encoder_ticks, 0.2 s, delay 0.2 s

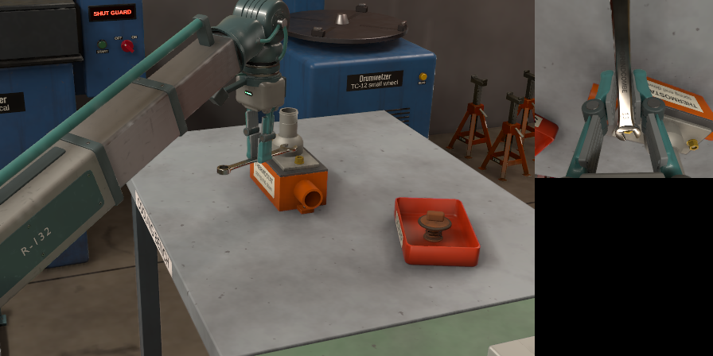R joints -34 109 127 127 0 -109 9, 609 377 132, 0 0 -100, -42 91 0, 13. Torso joints 617. Base. Camera 197 -816 635, 31 86 -40, 94 -33 2
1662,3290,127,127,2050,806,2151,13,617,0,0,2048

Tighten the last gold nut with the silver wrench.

1583,3346,127,127,2049,751,2285,0,616,0,0,2048
